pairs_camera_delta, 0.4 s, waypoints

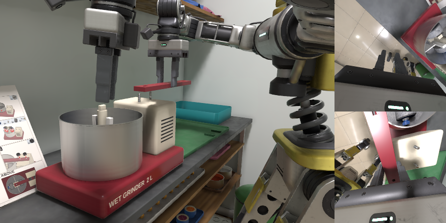R 0 -86 769, -3 98 20, -86 -12 49, 35. L -100 -30 424, -12 97 20, 3 -20 98, 25. Base. Camera 348, 3 -98 -20

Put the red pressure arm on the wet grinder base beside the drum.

R: position x=-87 y=+5 z=-10 rotation rx=+0.0 ry=+0.0 rz=+0.1 grip=-35 | L: position x=+0 y=+0 z=+0 | base forward=+0 left=+0 turn_left=+0.0
